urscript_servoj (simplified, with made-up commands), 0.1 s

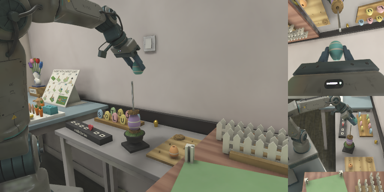R joints -41 -27 -52 106 -42 56 33, 427 -270 353, 53 -37 -76, 58 82 0, 44. Torso joints 302. Base. Camera -323 -451 381, 96 20 -19, 20 -98 -4
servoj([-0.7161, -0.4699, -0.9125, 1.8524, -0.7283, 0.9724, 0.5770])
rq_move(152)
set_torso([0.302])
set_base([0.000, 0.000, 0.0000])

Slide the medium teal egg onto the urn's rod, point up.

servoj([-0.6721, -0.4953, -0.8239, 1.9228, -0.7437, 0.9696, 0.6364])
rq_move(170)
set_base([0.000, 0.000, -0.0001])
